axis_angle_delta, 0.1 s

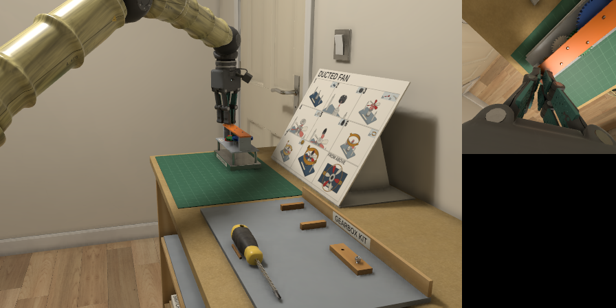R 980 -176 116, 0 1 -100, -98 20 0, 8. Base. Camera -169 -917 360, 82 52 -25, 53 -85 -1

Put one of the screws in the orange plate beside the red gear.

position: 0.4 -0.3 -0.2; rotation: -0.01 0.01 -1.00 28.5; gripper: 0.0
base: 0.0 0.0 0.0
